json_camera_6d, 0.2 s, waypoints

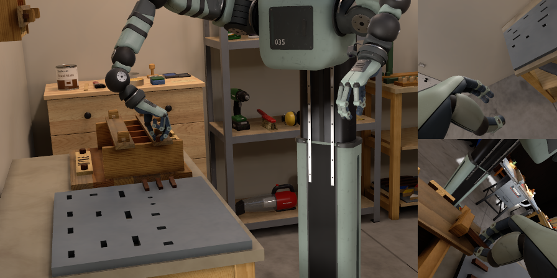R -147 -7 1795, 9 97 23, 100 -8 -1, 7, tips 14 29 104, 20 49 106, 5 49 105, -9 36 47. L 318 -59 1360, 5 97 23, 74 -19 65, 35, tips 13 -16 104, 20 -63 105, 5 -63 105, -8 -34 55. Base. Camera 540, -5 -97 -23
{"right": {"position": [-0.147, -0.007, 1.795], "rotation": [-0.007, -0.229, 0.973, 0.996, -0.085, -0.013], "gripper": 0.007, "thumb": [0.014, 0.029, 0.104], "index": [0.020, 0.049, 0.106], "middle": [0.005, 0.049, 0.105], "ring": [-0.009, 0.036, 0.047]}, "left": {"position": [0.318, -0.059, 1.360], "rotation": [-0.673, -0.135, 0.728, 0.738, -0.187, 0.648], "gripper": 0.035, "thumb": [0.013, -0.016, 0.104], "index": [0.020, -0.063, 0.105], "middle": [0.005, -0.063, 0.105], "ring": [-0.008, -0.034, 0.055]}, "base": [0.000, 0.000, 0.000]}

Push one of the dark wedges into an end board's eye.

{"right": {"position": [-0.139, -0.008, 1.798], "rotation": [-0.140, -0.221, 0.965, 0.986, -0.116, 0.117], "gripper": 0.000, "thumb": [0.014, 0.040, 0.101], "index": [0.019, 0.042, 0.103], "middle": [0.005, 0.045, 0.103], "ring": [-0.009, 0.036, 0.047]}, "left": {"position": [0.318, -0.059, 1.360], "rotation": [-0.673, -0.135, 0.728, 0.738, -0.187, 0.648], "gripper": 0.034, "thumb": [0.013, -0.016, 0.104], "index": [0.020, -0.062, 0.105], "middle": [0.005, -0.063, 0.105], "ring": [-0.008, -0.034, 0.055]}, "base": [0.000, 0.000, 0.000]}
